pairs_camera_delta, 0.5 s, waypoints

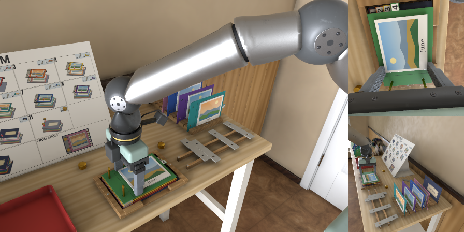R -110 147 688, -5 84 54, 60 45 -66, 87. Camera 536, 6 -84 -53

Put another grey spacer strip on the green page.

position x=+0 y=+0 z=+0 grip=+15
